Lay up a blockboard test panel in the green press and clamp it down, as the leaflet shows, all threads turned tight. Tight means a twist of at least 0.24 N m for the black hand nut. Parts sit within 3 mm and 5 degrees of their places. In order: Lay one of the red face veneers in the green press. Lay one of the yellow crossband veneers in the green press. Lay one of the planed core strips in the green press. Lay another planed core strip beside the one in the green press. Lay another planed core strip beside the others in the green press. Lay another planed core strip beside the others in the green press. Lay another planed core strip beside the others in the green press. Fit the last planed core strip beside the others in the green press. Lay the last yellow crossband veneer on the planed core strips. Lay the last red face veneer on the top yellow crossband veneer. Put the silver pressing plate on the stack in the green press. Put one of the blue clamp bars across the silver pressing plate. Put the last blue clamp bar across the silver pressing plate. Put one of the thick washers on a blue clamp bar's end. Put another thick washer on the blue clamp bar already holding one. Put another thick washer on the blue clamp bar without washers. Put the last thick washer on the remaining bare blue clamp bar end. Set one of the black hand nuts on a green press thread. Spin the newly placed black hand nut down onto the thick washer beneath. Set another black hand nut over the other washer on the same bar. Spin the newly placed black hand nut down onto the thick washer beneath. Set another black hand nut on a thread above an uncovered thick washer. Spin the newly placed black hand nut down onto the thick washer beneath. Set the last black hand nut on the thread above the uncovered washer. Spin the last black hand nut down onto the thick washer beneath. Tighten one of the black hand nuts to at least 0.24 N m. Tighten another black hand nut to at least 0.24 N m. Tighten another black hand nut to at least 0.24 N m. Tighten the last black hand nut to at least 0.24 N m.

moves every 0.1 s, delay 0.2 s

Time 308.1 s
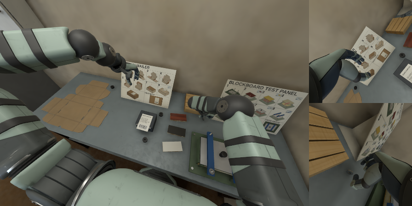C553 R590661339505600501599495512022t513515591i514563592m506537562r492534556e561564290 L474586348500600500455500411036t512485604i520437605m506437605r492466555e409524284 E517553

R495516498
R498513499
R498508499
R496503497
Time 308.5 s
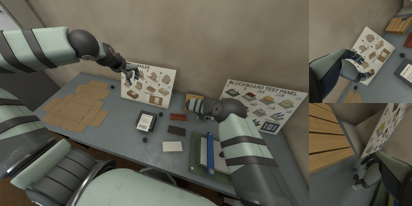C553 R588667338505600501599495512022t513515591i514563592m506537562r492534556e559569290 L474586348500600500455500411036t512485604i520437605m506437605r492466555e409524284 E517553

R495500497
R494499497
R494499497
R495499498
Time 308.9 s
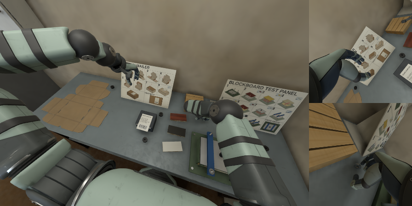C553 R586668338505600501599495512022t513515591i514563592m506537562r492534556e558571291 L474586348500600500455500411036t512485604i520437605m506437605r492466555e409524284 E517553

R498496498
R502492498
R506491499
R508492500
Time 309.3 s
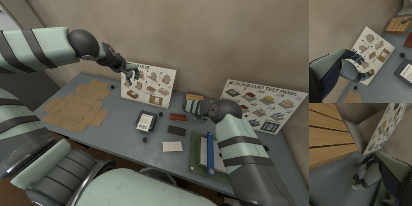C553 R584667338505600501599495512022t513515591i514563592m506537562r492534556e557570291 L474586348500600500455500411036t512485604i520437605m506437605r492466555e409524284 E517553

hold
hold
hold
hold
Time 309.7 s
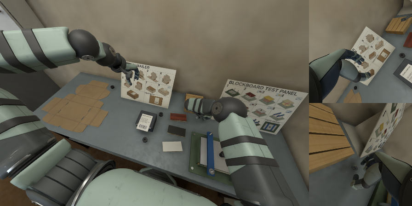C553 R586665338505600501599495512022t513515591i514563592m506537562r492534556e559567290 L474586348500600500455500411036t512485604i520437605m506437605r492466555e409523284 E517553

R501499498
hold
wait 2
R502505500
R503510502
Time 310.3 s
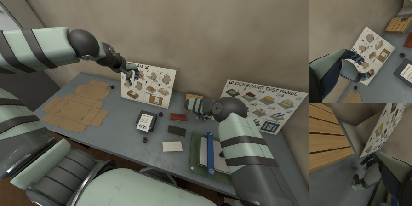C553 R587665338505600501599495512022t513515591i514563592m506537562r492534556e559567290 L474586348500600500455500411036t512485604i520437605m506437605r492466555e409524284 E517553

R502512501
R501511499
R498506498
R494501497
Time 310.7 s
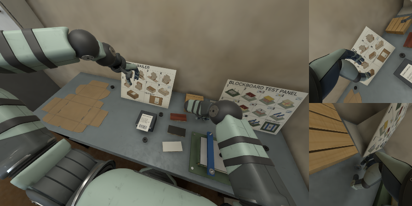C553 R587669339505600501599495512022t513515591i514563592m506537562r492534556e558571290 L474586348500600500455500411036t512485604i520437605m506437605r492466555e409524284 E517553

R493499496
R493499496
R493499497
R494499497
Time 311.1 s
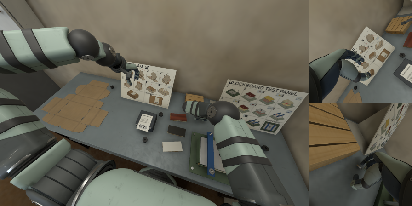C553 R585670338505600501599495512022t513515591i514563592m506537562r492534556e557573291 L474586348500600500455500411036t512485604i520437605m506437605r492466555e409524284 E517553

R497497497
R500494498
R504491499
R507490499
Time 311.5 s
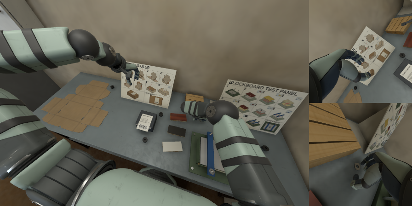C553 R582669337505600501599495512022t513515591i514563592m506537562r492534556e556572291 L474586348500600500455500411036t512485604i520437605m506437605r492466555e409523284 E517553

R509490499
R509491499
R506494499
hold
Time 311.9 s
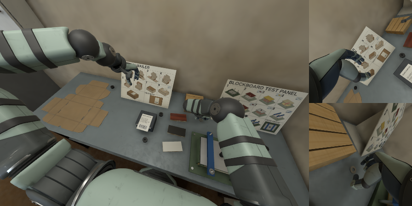C553 R585665338505600501599495512022t513515591i514563592m506537562r492534556e558568290 L474586348500600500455500411036t512485604i520437605m506437605r492466555e409523284 E517553

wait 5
R501499499
R501500499
R502507498
R503515497
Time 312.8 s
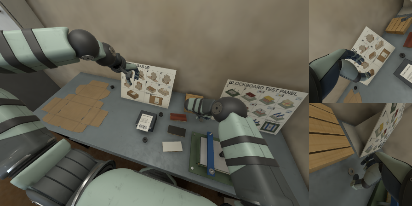C553 R586664338505600501599495512022t513515591i514563592m506537562r492534556e558567290 L474586348500600500455500411036t512485604i520437605m506437605r492466555e409524284 E517553

R503516498
R502514499
R501510499
R500505498
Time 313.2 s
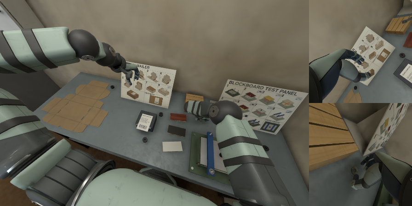C553 R587671338505600501599495512022t513515591i514563592m506537562r492534556e558572291 L474586348500600500455500411036t512485604i520437605m506437605r492466555e409524284 E517553

R500502498
hold
hold
R501499499
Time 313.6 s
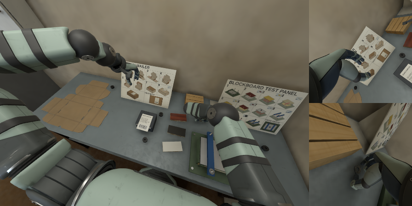C553 R587673338505600501599495512022t513515591i514563592m506537562r492534556e558575291 L474586348500600500455500411036t512485604i520437605m506437605r492466555e409524284 E517553

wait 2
R501500498
R501501498
hold
R501500499
R501501499
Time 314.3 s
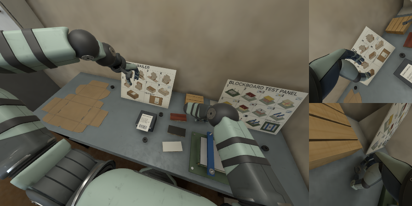C553 R587674338505600501599495512022t513515591i514563592m506537562r492534556e558575290 L474586348500600500455500411036t512485604i520437605m506437605r492466555e409524284 E517553

hold
hold
Rt500502500i500498500
Rt501505500i501495500
Rt501505500i501495500
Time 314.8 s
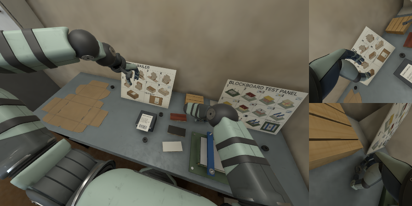C553 R587674338505600501599495512022t513515591i514563592m506537562r492534556e558576290 L474586348500600500455500411036t512485604i520437605m506437605r492466555e409524284 E517553

Ri501494500
R500499498t500502500i500495500
Rt500502500i500495500
Rt500502500i500494500
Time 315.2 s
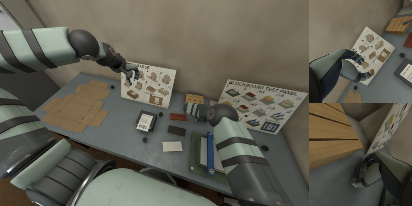C553 R587674338505600501599495512014t514520591i515557592m506537562r492534556e558576290 L474586348500600500455500411036t512485604i520437605m506437605r492466555e409524284 E517553

Rt501503500i501494500
Rt500500499i500498499
Rt500503498i501497497m500500499r500500499
R501501499t500504498i501496497m500500497r500500497
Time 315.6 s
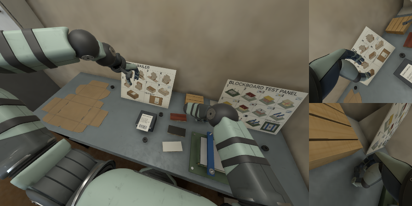C553 R587674338505600501599495512011t514521591i515552593m506537562r492534556e558576291 L474586348500600500455500411036t512485604i520437605m506437605r492466555e409524284 E517553

Rt500505499i501495498
Rm500500497
R501501498t500503499m500500497r500500498
Ri501493497r500500498
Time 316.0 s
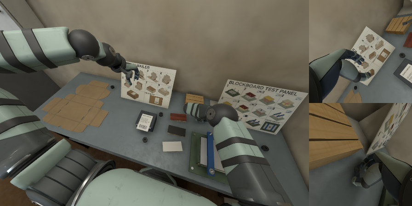C553 R587674338505600501599495512010t514523591i515554592m506537560r492534553e558576291 L474586348500600500455500411036t512485604i520437605m506437605r492466555e409524284 E517553

hold
Rm500500497r500500498
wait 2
R501490498499498500500r500501499
R501479498499495500500
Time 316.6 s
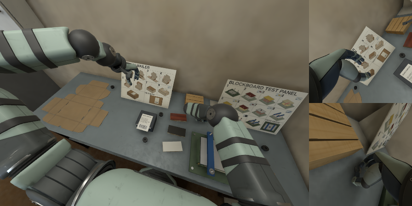C553 R587674338505600501599495512010t514523591i515554593m506537555r492534550e558576291 L474586348500600500455500411036t512485604i520437605m506437605r492466555e409524285 E517553

R502473498500485500500
R501472497500474500500
R501474495500470501500
R501477493500469501500
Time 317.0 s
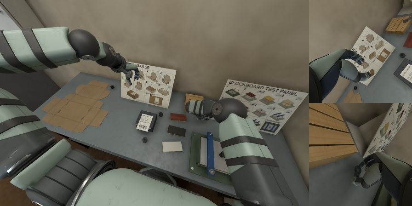C553 R587667337505600501597495524010t515522591i515553592m506537555r492535549e560566290 L474586348500600500455500411036t512485604i520437605m506437605r492466555e409523284 E517553

R501480492500469500500
R500481490500469500500
R499483488500469501500
R500485487500469501500
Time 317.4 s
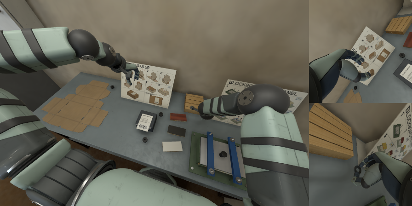C553 R587656336504600503575495566010t515522591i515553592m506537555r492535549e568548285 L474586348500600500455500411036t512485604i520437605m506437605r492466555e409524285 E517553

R500488485500469501500
R499490484499469501500
R499491483499469501500
R499493482500468501500
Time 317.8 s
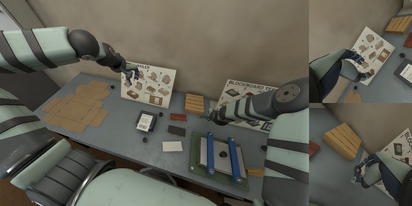C553 R587649331502600505537495593010t515522591i515553592m506537555r492535549e578537277 L474586348500600500455500411036t512485604i520437605m506437605r492466555e409524285 E517553

R498495482500468501500
R498496481500468501500
R499496480500468500500
R499497479500469500500
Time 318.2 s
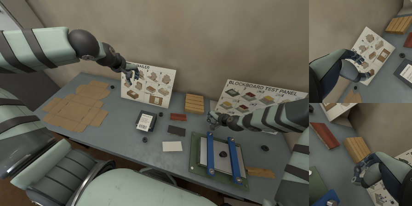C553 R586646324500600505497495600010t515522591i515553592m506537555r492535549e589535270 L474586348500600500455500411036t512485604i520437605m506437605r492466555e409524285 E517553

R498498478500469501500
R498498477500469501500
R499498477500471500500
R498498477500474500500
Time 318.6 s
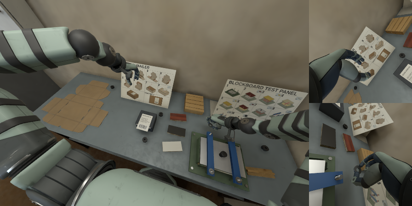C553 R585645315497600504446495584010t515522591i515553592m506537555r492535549e595536266 L474586348500600500455500411036t512485604i520437605m506437605r492466555e409524285 E517553

R498498482500481500500
R499498488499488500500
R499499493499494500500
R499500496500497500500
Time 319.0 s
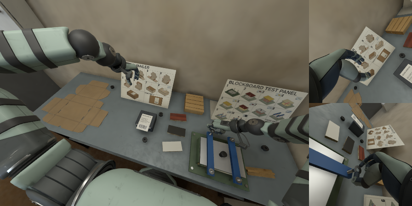C553 R584644306496600503418495557010t515522591i515553592m506537555r492535549e596537265 L474586348500600500455500411036t512485604i520437605m506437605r492466555e409524285 E517553

hold
R500499498
hold
hold
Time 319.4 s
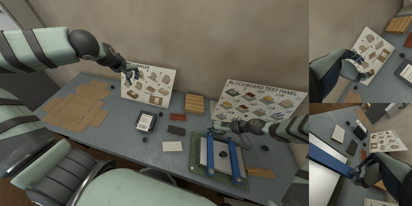C553 R584644304495600502415495552010t515522591i515553592m506537555r492535549e596537266 L474586348500600500455500411036t512485604i520437605m506437605r492466555e409524285 E517553

hold
hold
Rt499504498r499501499
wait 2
R500504501
R500507503
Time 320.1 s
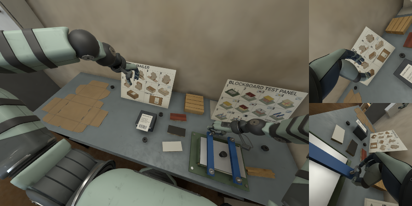C553 R584644304495600502415495552010t514522591i515553592m506537555r491536548e596537266 L474586348500600500455500411036t512485604i520437605m506437605r492466555e409524285 E517553

R500507502
R499505501
R500505500
R500504499
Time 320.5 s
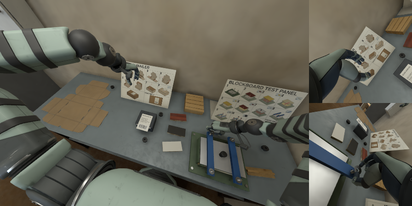C553 R584647305495600502415495552010t514522591i515553592m506537555r491536548e597539267 L474586348500600500455500411036t512485604i520437605m506437605r492466555e409524285 E517553

hold
hold
hold
R500506499
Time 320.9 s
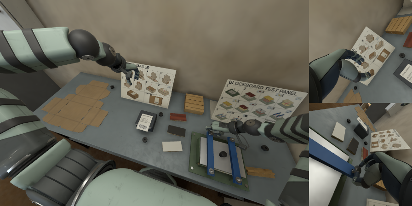C553 R584648305495600502415495552010t514522591i515553592m506537555r491536548e597541267 L474586348500600500455500411036t512485604i520437605m506437605r492466555e409524285 E517553

R500512499t500503498i501495498
R499509499t500501499i500498499
Rt500499500i500501500
hold
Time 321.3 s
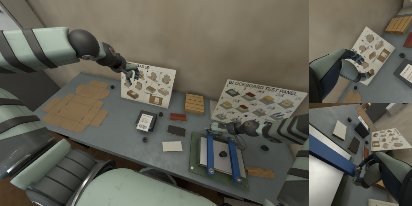C553 R584652305495600502415495552010t514522591i515553593m506537555r491536548e598543268 L474586348500600500455500411036t512485604i520437605m506437605r492466555e409524285 E517553

Rt500498500i500502500
R500499499t499497500i499505500m500500503r500499502
Rt499494500i499507499m500500505r500499504
Ri499507499m500500505r500499505
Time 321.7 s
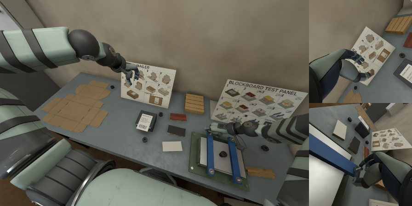C553 R584652305495600502415495552013t514521591i515555592m506537555r491536548e598544269 L474586348500600500455500411036t512485604i520437605m506437605r492466555e409524285 E517553

Rt500498499m500500504r500499504
Ri500502500m500500503r501499503
Rr501499502
hold
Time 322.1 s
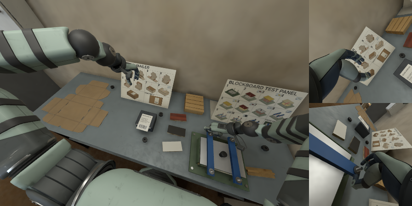C553 R584652305495600502415495552021t513516591i514562592m506537561r491534554e598544269 L474586348500600500455500411036t512485604i520437605m506437605r492466555e409524285 E517553

Rr500500501
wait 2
R500486499
R500473499
R499468498
R499470498
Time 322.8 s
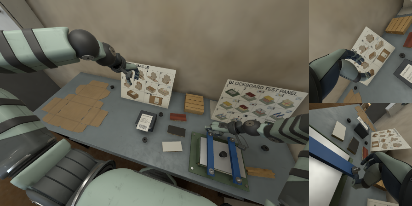C553 R584648305495600502415495552021t513516590i514562592m506537562r492534555e597542268 L474586348500600500455500411036t512485604i520437605m506437605r492466555e408524284 E517553

R500482499
hold
hold
R500500499
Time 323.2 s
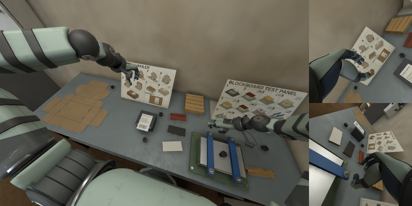C553 R584638305496600502415495552021t513516590i514562592m506537562r492534555e595533264 L474586349500600500455500411036t512485604i520437605m506437605r492466555e409524285 E517553

hold
Rt500499503i500503504m499500504
Rt501492510i501511511m499503519
Rt501482513i502520512m499522536
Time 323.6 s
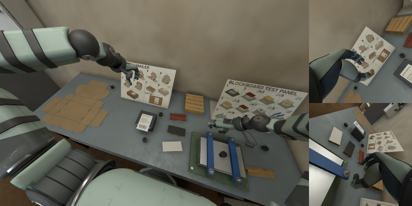C553 R584638305495600502415495552021t513516590i514563592m506537562r492534555e595533263 L474586348500600500455500411036t512485604i520437605m506437605r492466555e409524285 E517553

Rt499476509i503522507m500544537
Rt500482504i505512503m500544523
Rt499491500m502532507
Rt499497499i503501500m501516500
